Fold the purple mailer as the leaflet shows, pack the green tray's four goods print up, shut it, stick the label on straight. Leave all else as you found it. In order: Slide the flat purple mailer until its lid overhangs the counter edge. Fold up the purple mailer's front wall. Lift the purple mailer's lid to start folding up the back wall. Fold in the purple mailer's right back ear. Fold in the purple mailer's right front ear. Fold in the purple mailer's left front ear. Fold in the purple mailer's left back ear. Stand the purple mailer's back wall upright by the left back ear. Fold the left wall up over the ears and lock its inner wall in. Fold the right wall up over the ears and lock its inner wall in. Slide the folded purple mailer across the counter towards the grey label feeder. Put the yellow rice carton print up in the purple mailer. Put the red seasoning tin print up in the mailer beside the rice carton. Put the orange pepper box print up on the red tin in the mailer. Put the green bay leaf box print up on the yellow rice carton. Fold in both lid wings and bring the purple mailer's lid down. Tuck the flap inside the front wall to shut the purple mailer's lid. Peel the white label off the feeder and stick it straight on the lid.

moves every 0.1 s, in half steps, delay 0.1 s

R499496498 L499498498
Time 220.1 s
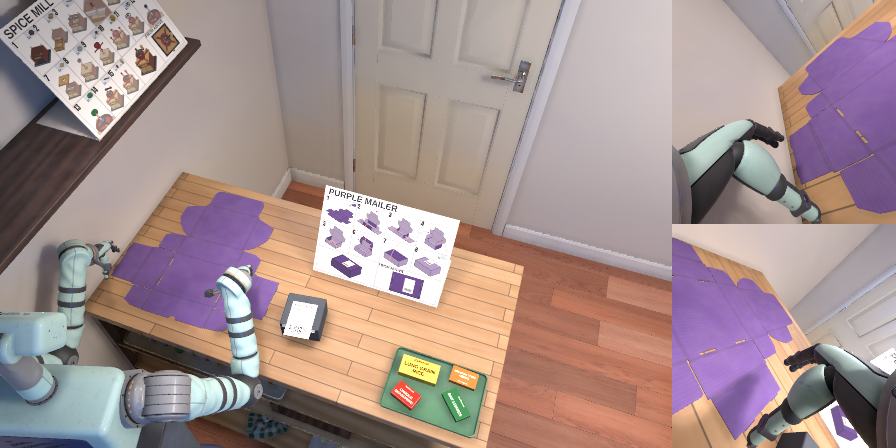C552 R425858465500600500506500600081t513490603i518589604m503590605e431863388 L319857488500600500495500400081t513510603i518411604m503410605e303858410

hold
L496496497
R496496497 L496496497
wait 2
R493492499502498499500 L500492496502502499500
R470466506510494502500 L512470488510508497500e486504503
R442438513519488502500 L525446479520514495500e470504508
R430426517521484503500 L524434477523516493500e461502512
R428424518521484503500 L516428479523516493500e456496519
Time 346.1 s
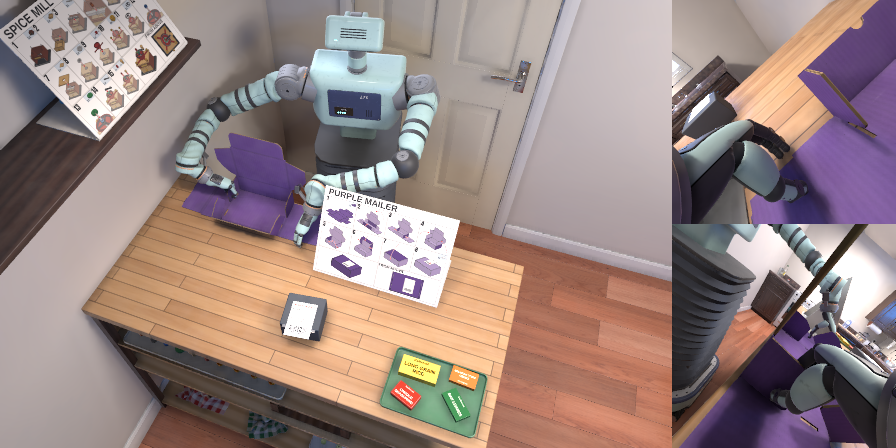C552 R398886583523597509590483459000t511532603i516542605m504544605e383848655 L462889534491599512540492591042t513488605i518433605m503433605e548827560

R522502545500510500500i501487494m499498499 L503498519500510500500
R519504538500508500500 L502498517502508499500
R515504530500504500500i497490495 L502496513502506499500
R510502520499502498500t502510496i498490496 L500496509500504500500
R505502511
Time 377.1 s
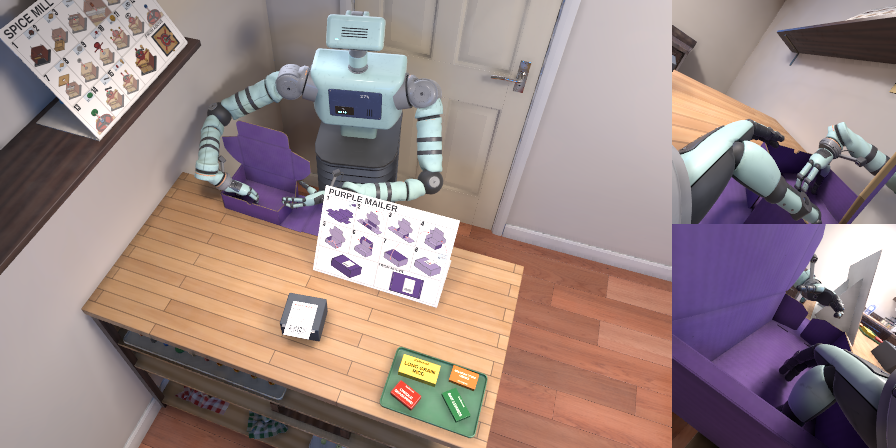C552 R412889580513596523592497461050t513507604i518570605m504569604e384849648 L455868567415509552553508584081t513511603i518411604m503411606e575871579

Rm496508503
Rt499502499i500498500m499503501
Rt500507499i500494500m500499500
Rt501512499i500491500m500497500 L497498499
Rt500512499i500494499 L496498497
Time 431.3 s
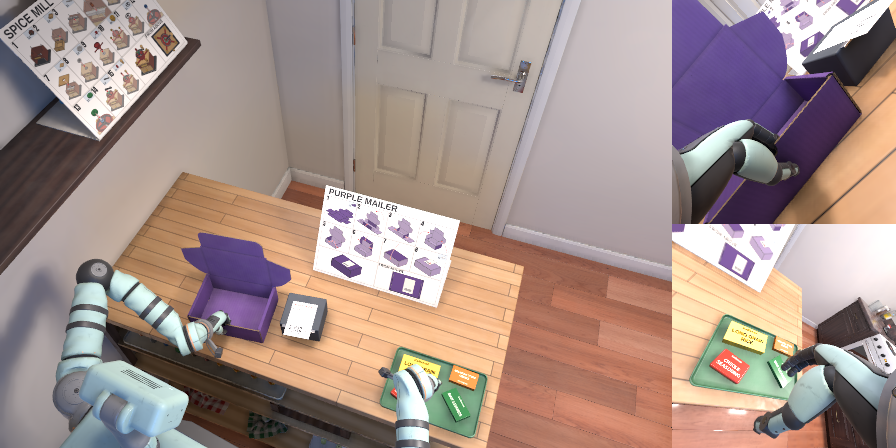C552 R545849378484598487575521562065t512500604i517578605m503579605e523808295 L408881443506599514466515407000t514466605i520455605m504457606e339804441

L487498460
L485498465i497510495
L487498473
hold
hold
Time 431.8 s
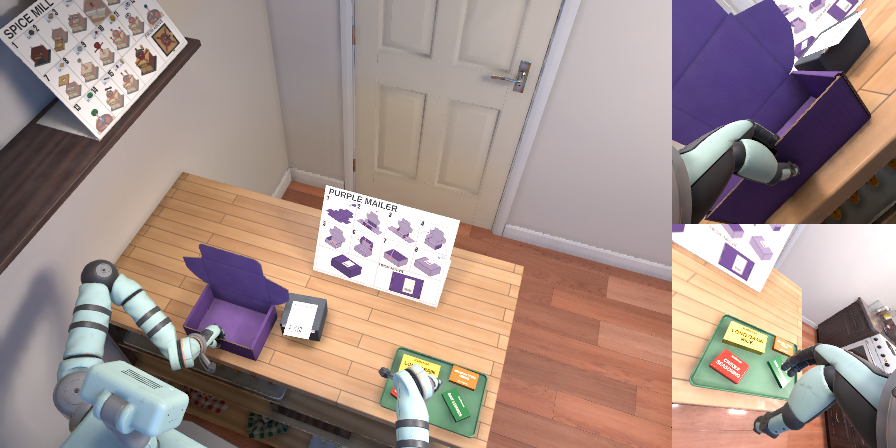C552 R545849378484598487575521562065t512500604i517578605m503579605e523808295 L405881432505599513466514407000t513466605i519456605m504456606e341805441

hold
R501512520503490496500t500495500i500505500m500504500 Lt500490497i499505498m500504498
R503528543506482495500m500505500 Lt500499500i501500500m500501500
R507534550508478494500i500504500 L499498498t500501500i500499500m500499500
R506534548508478494500 L499492498t500501500i500498500m500498500
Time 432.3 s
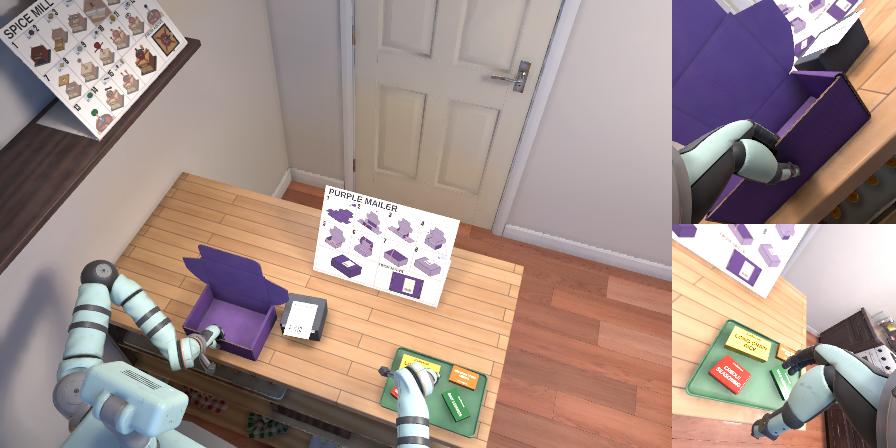C552 R546853382487598488571518568073t512497604i517582605m503582605e524812298 L405881432505599513466514407000t513467605i520456605m505456606e341805441

R505532547508478494500 L497466499t500502499i500498499m500498499
R505530547508478494500 L496438502500502500500i500497500m500497500
R505532547508478494500 L490424507499512503500t500508499i500492500m500491499
R505532547508478494500 L482428513497522504500t499512500i499486501m500486500
R503532547508478494500 L472444525497536504500t499516500i499482501m499483499e398462465
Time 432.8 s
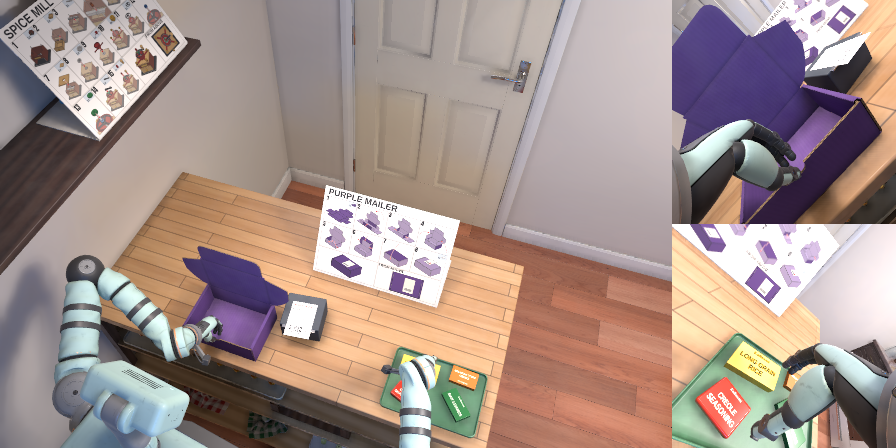C552 R549864398494600493554509584075t512495604i517583605m503583605e525825307 L404868433505599512460513409011t513473604i520449605m505449606e335797439

R503532547508478494500 L463458534496548504500i499488500e381478454
R503532547508478494500 L458462536496552504500i499494500e386488445
R504530545508480494500 L459464534496554504500
R503518525506488495500 L460464533496554506500
R501504506504496498500 L461462535496554506500
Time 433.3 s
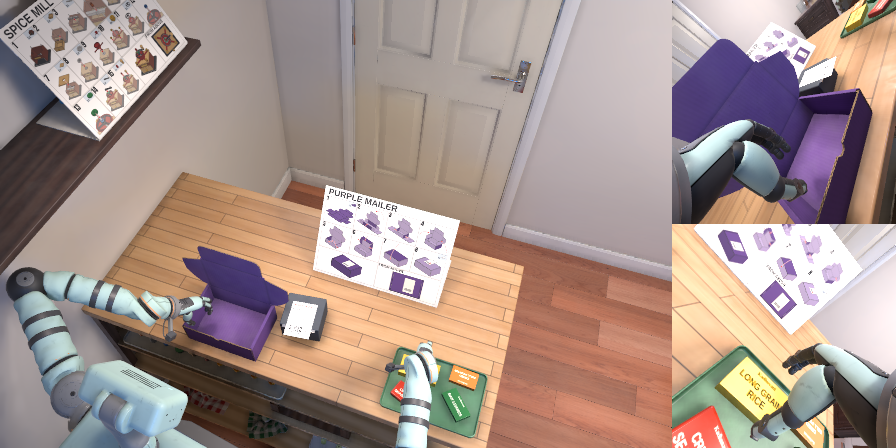C552 R551873411500600499536501593075t512495604i517583605m503583605e523835318 L394857442504600506423507437039t512487604i518435605m504434605e306790426

L463462534496554506500
R499496498500500500500 L463462534496554506500
L461464535496554504500
R497496499 L465466533496552504500
L479478517497534504500
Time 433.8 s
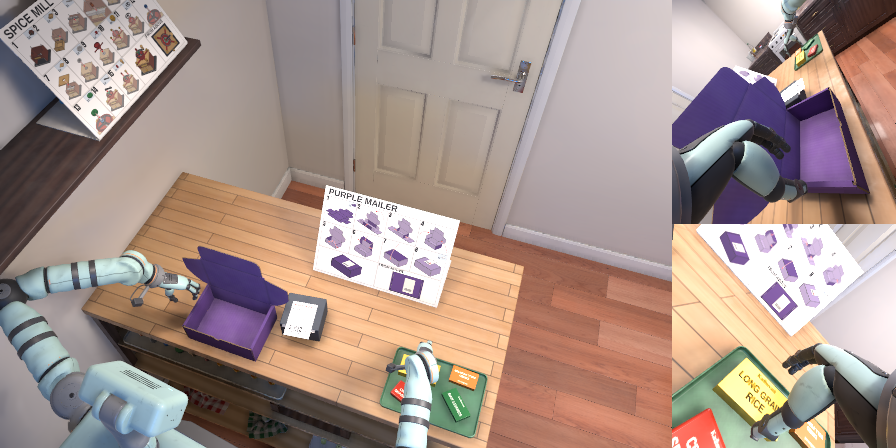C552 R551874411500600500535500594075t512495604i517583605m503583605e523836319 L384848452501600501402501481040t512487604i518435605m504434605e296789417

hold
L500496496500502500500
hold
hold
hold
